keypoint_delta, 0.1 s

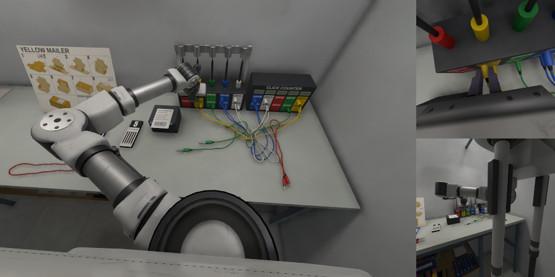R -61 497 599, 4 86 52, 100 -1 -6, 13. Base. Head 4 54. Camera 584, 0 81 59, 100 0 0

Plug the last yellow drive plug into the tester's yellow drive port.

R500500499513500500487500501 E499499
